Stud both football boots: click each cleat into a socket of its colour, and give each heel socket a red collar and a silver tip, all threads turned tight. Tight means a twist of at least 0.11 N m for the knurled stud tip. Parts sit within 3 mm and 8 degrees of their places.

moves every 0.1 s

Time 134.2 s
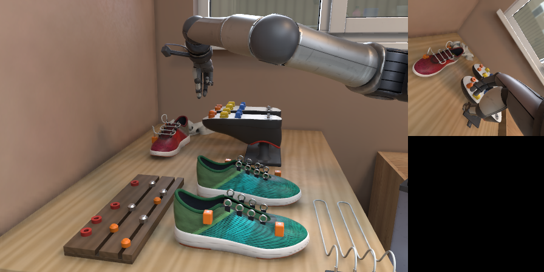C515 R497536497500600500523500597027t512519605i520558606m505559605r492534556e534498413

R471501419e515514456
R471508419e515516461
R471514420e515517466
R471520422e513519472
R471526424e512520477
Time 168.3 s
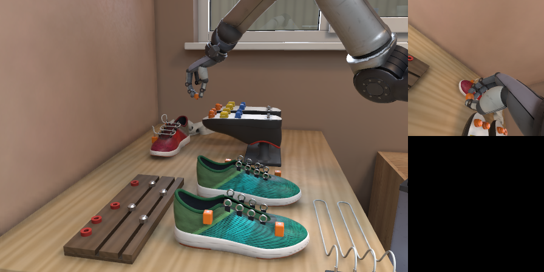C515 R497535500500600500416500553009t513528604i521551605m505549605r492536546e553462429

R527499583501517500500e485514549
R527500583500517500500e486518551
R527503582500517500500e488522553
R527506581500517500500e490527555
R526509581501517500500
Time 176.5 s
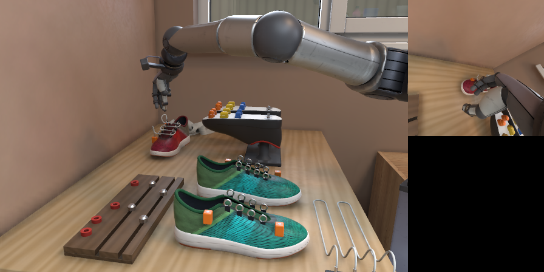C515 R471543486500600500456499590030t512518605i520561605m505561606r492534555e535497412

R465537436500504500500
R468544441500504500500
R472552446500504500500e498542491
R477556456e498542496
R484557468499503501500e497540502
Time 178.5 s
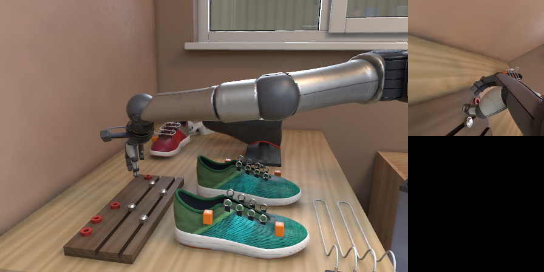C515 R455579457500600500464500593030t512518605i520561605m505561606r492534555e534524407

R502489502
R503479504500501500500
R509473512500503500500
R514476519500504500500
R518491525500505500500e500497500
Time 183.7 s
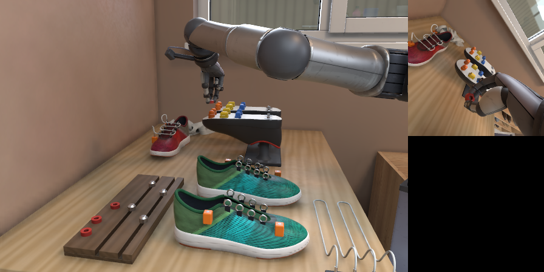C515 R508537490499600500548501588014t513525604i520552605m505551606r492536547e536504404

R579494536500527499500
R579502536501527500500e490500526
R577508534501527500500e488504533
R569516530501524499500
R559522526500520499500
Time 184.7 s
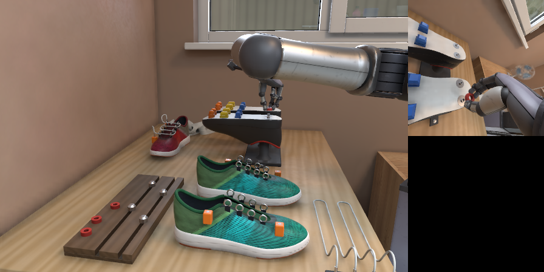C515 R551548511500600500585500553014t513525604i520552605m505551606r492536547e530506422

hold
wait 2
R500499500
R499499500
hold
hold
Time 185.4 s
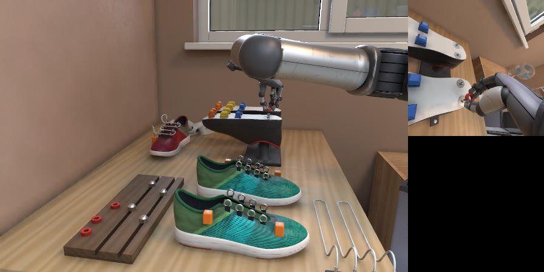C515 R551548511500600500585500553014t513525604i520552605m505551606r492536547e530506422

hold
R501505499
R501510498
R501513498
R501512498
R501511499
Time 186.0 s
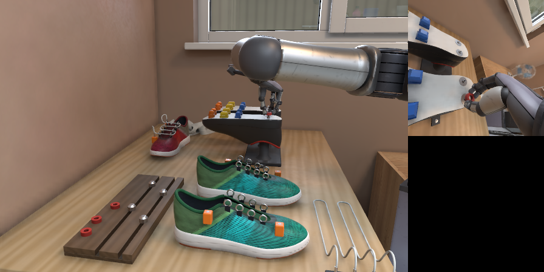C515 R551552511500600500585500553014t513525604i520552605m505551606r492536547e530507422

R501509500
hold
hold
R500500499
hold
hold
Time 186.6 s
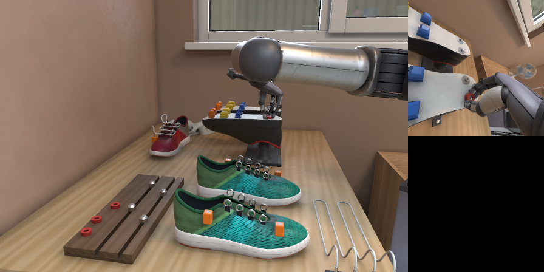C515 R551554511500600500585500552014t513525604i520551605m505551605r492536547e529508422

Rt501509498i499496499m500496498
Rt500503499i500499499m500498499
Rt500499500i500501500m500501500
Rt500498500i500502500m500502500
Rt500497500i500503500m500504500
Rt500496500i500504500m500505500
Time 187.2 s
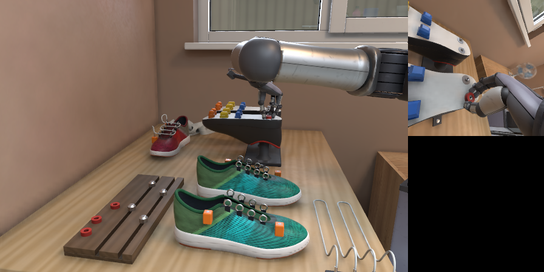C515 R551554511500600500585500553019t513523605i520554605m505553605r492536547e529508422

Rt500496500i500506500m500508500r500499504
hold
Rm500503500r500499505
Rr500499505
hold
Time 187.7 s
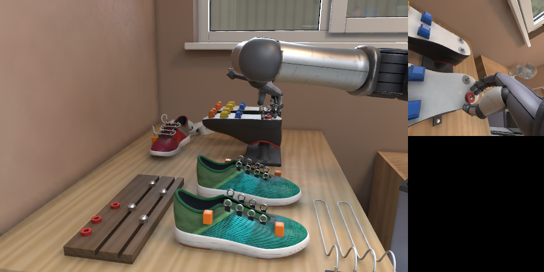C515 R551554511500600500585500553029t512519605i520560605m505561605r492534553e529508422

hold
R501497499r500500501
R501494499
R501488499
R499482498500499500500t500499500i500501500e501498499
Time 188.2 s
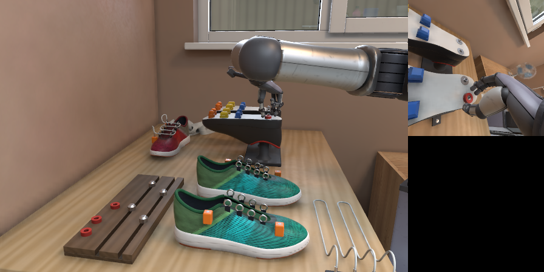C515 R551553511500600500585500552029t512519605i520560605m505561605r492534555e530507422

R491473492500497500500e502497491
R480465483501493500500
R464463469501485500500
R450468457500476500500
R440476449500471500500e522493446
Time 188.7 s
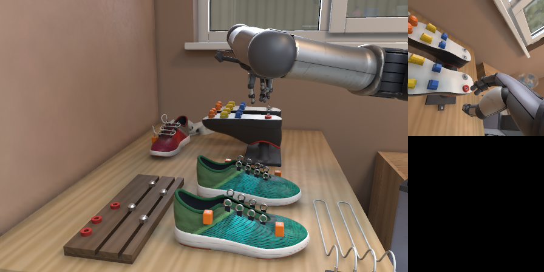C515 R538540500500600500574500567030t512518605i520561605m505561605r492534555e533505412

R436482446500468500500e525496448
R434488445500468500500e525500454
R433493444500467500500e524500461
R433498444499467500500e522500468
R434502444499467500500e520502473
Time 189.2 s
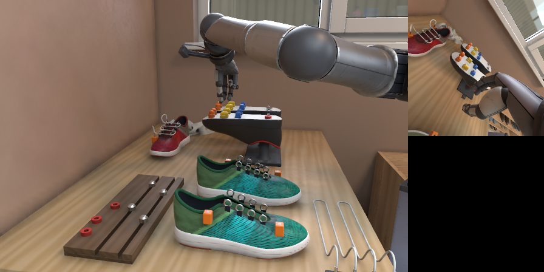C515 R511536477501600500536499593030t512518605i520561605m505561605r492534555e543504393

R434505444499467500500e516502480
R434508445500467501500e512503485
R434512445500467501500e509503489
R435516446500467501500e504505494
R436521446499467501500e501505498
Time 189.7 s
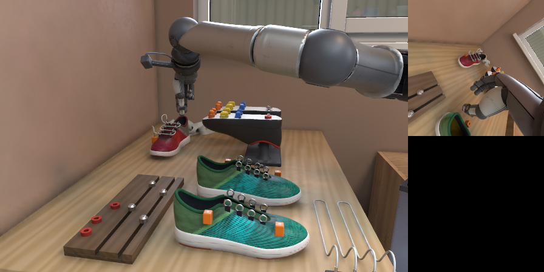C515 R484540454500600501490499599030t512518605i520561605m505561605r492534555e548505387

R437525447499467500500e496507503
R438531449499468501500e493512506
R440537451500468501500
R445547455500468501500
R451554460500468501500
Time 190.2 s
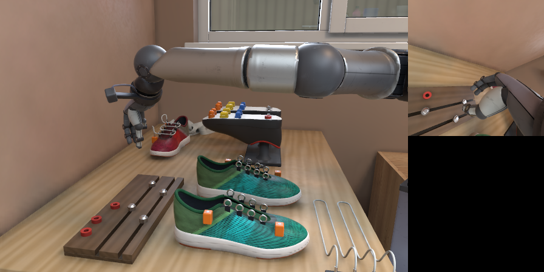C515 R460555433501600501446500584030t512518605i520561605m505561605r492534555e545510389

R462558469499471501500
R473558478499476501500
R484551487499483501500e494526510
R492543494500490501500e495525508
R497528499
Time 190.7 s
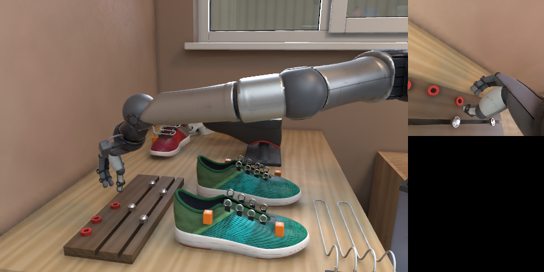C515 R450577425500600500425500566030t512518605i520561605m505561605r492534555e541520394

hold
hold
hold
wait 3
R502498501
hold
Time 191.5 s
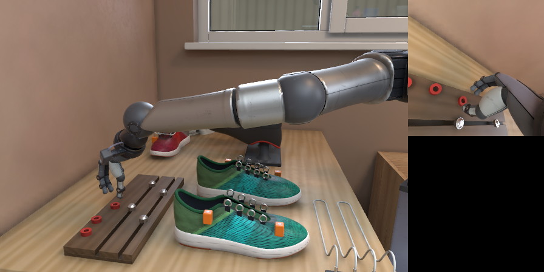C515 R450579425500600500425500566030t512518605i520561605m505561605r492534555e541522394

R502498500
hold
hold
R501505500
R502512500
R502517500
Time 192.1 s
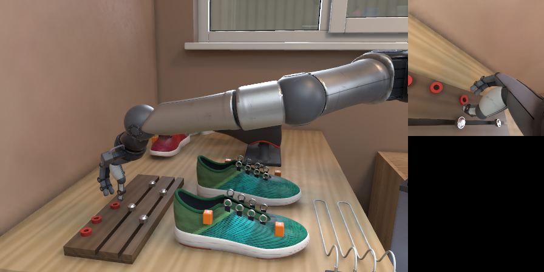C515 R450582425500600500425500566030t512518605i520561605m505561605r492534555e541523394

R501516500
R501513500
R501509501t500505500i500496500m500496500
R501505500i500495500m500495500
R501502500t500505500i500495500m500495500
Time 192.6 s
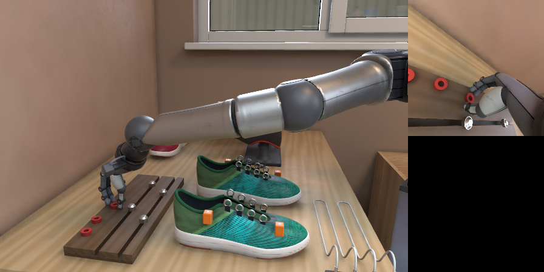C515 R450586425500600500425500566022t512522605i520557605m505557605r492534555e541526395

Rt500505500i500495500m500495500
Rt500504500i500495500m500495500
Rt500504500i500495500m500495500
Rt500500499i500495500m500499500
Rt500504499i499499499m500499499
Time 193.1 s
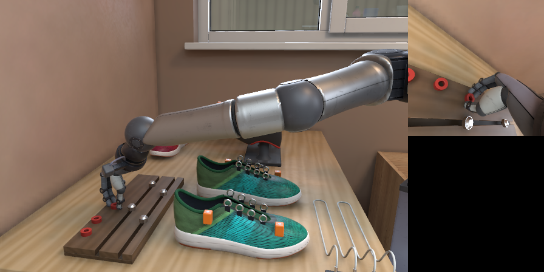C515 R450587425500600500425500566016t512524605i521551606m505552606r492534555e541526396

Rt501509497i499498498m500497498r500500499
R502496500t501514496i499496498m500495498r500500497
R502490500t501512497
R502482501r500500498
R503476501500501500500i499494499r500500498
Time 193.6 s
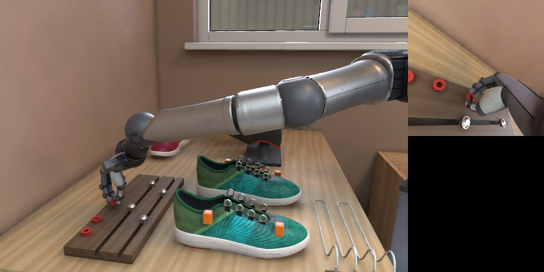C515 R450584425500600500425500566013t513527604i521552605m505553605r492534552e541524395

R505469504500502500500t501510497r500500498
R508463506500504500500e505481492
R515455512500506500500m500494498r500500498e507477488
R522447518500508500500e509472487
R532443526500510500500e514468484
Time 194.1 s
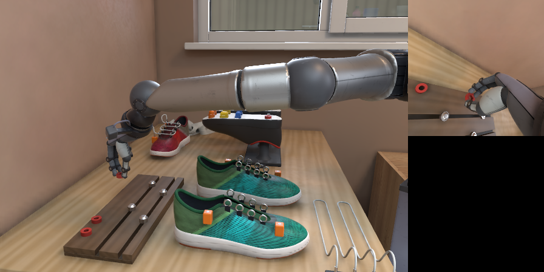C515 R455567430500600500430500571013t513527604i521552606m505552605r492534549e543516391

R540442535500511500500r500501498e516465485
R548447541500512500500e516466487
R553453546500512500500e515468490
R556459549500512499500e514471493
R558465551500512499500r500501499e511473497
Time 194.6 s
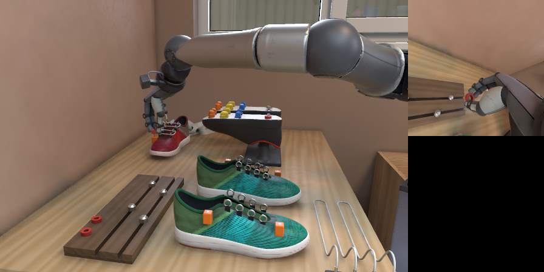C515 R472548446499600500441500581013t513527604i521552606m505552605r492535548e550502386

R560471552500513499500e509475500
R562475553500513500500e506476504
R563479554501513500500e504476507
R563482555501512500500e500477511
R563487555501512499500e496478516
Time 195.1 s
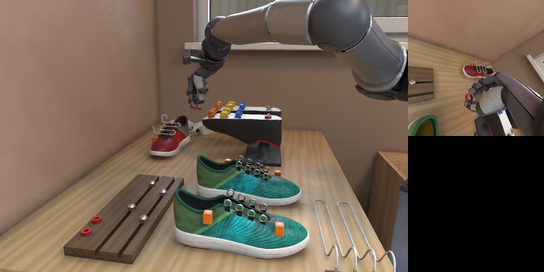C515 R496538468499600500456500590013t513527604i521552606m505552605r492536547e552491388

R563490555500512499500e493478521
R563493555500513499500e491477526
R564495555500513500500e490476532
R564499555500512500500e489476538
R564502555500512500500
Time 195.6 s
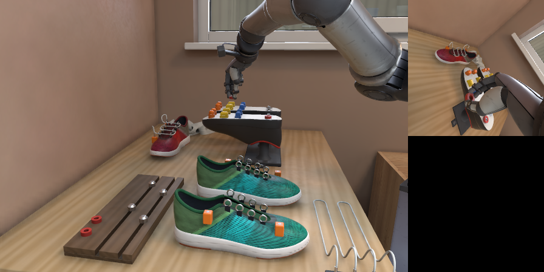C515 R524536494499600500474500597013t513527604i521552606m505552605r492536547e549481399

R563506555501512499500
R563510554501513499500e491477557
R558514550501512499500e493480559
R552519544500510500500e497483558
R541522535500507500500e500486553
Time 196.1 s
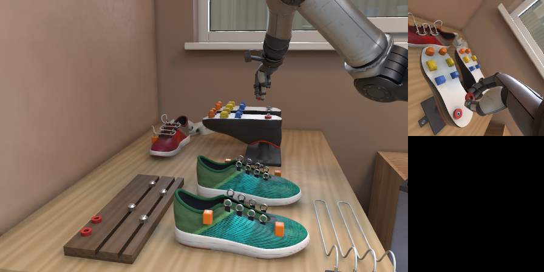C515 R547541516500600499490501599013t513527604i521552606m505552605r492536547e545472421

R530526525e503490545
R519522515501502500500e503493532
R510515506e502497518
Re501499507
hold
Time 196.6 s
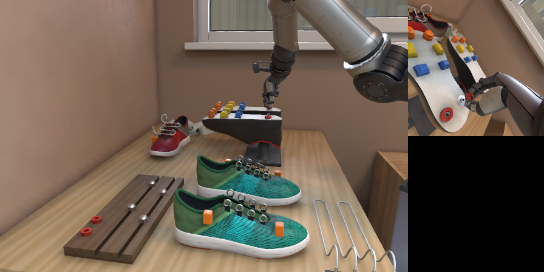C515 R553548521500600500492500600013t513527604i521552606m505552605r492536547e546469434

R500499499
hold
R500500500
R500505499
R499510498
R500512497
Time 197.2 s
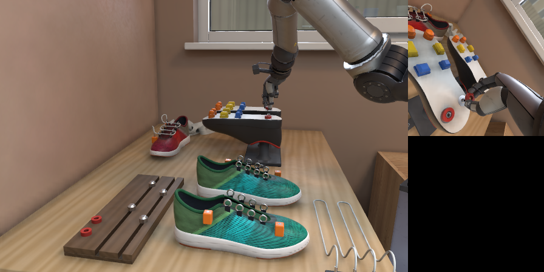C515 R553549521500600500492500600013t513527604i521552606m505552605r492536547e546469435

R500512498500501500500
R500510498
R500509499
hold
R501503499
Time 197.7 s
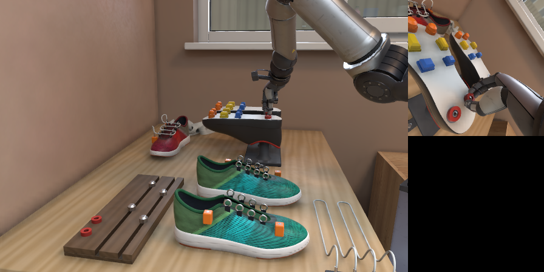C515 R553554521500600500493500600013t513526604i521552606m505552605r492536547e546469437

hold
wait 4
R500500498
hold
hold
hold
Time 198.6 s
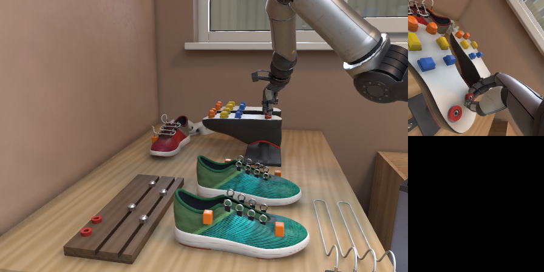C515 R553554521500600500493500600013t513526604i521552606m505552605r492536547e546469437

Rt501507498i499496498m500496498
Rt500502499i500499499m500498499
Rt500499500i500501500m500501500
Rt500498500i500502500m500502500
Rt500497500i500503500m500504500
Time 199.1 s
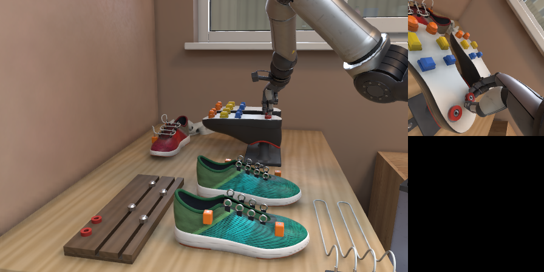C515 R553554521500600500493500600017t513524604i521554605m505554605r492536547e546469437

Rt500496500i500504500m500504500
Rt500495500i500507500m500507500r500499504
Ri499505500m500504500r500498505
Rr500498506
Rr500499505
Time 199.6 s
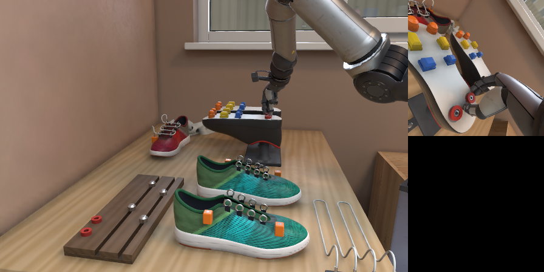C515 R552554521500600500493500600029t512519604i520560605m505560605r492534553e546469437

hold
hold
R500497499r500500501
R500494499
R500489499
R499483498500499500500t500499500
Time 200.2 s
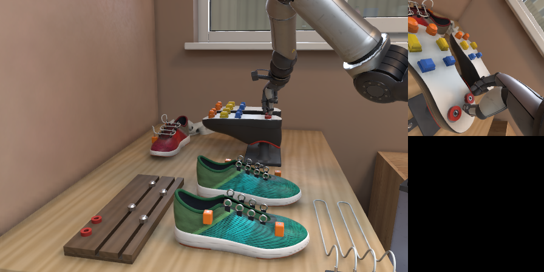C515 R552553521500600500493500600029t512519604i520560605m505560605r492533555e546469436

R492474491500497500500
R482466481500495500500
R468465466500489500500
R456469453500483500500
R447477445500478500500e514505441
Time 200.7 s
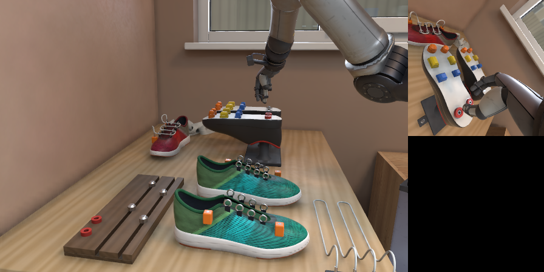C515 R544541512500600500483500598030t512518604i520560605m505560605r492533555e548468421

R443483442500476500500e516508444
R441488441500476500500
R441491441500476500500
R441494440500475500500e518508464
R442497440499475500500e515509470
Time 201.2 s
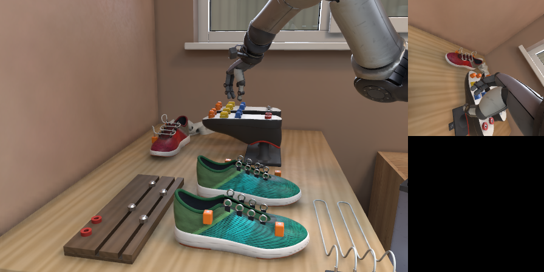C515 R520536488500600501451499587030t512518604i520560605m505560605r492533555e556472400

R441500440499475500500e512509476
R441502440499476500500e509509481
R441504440500476500500e506508486
R441506440500476501500e501509490
R441509441500475501500e497509494
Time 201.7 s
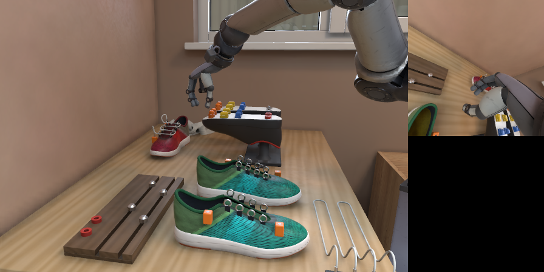C515 R496537463501600501424500565030t512518604i520560605m505560605r492533555e560476392

R442512441499475501500e492510498
R442515442499475500500e488512501
R443518442499475500500e484514504
R444521443500476501500e481517506
R445525444500476501500e477520509
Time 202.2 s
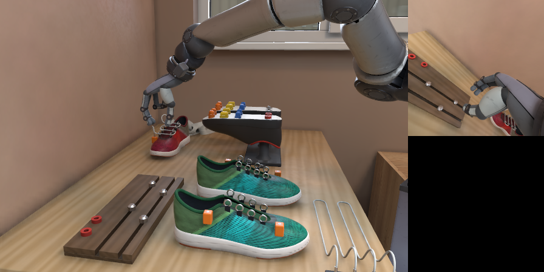C515 R473544438501600500406501534030t512518604i520560605m505560605r492533555e555482392

R446530446500476501500e473525512
R447536448499475501500e470530516
R451544452499475501500
R456550457499476501500
R465553466500479501500
